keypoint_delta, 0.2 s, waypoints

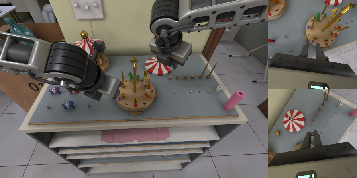R 137 287 377, 34 87 37, 75 0 -66, 12. L -70 327 287, 23 86 45, 89 0 -45, 23. Base. Head -2 48. Camera 431, 0 74 67, 100 0 0

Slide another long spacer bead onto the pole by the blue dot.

R457480500485500504472500527 L455497499487503510473503500 B500500500 E499500
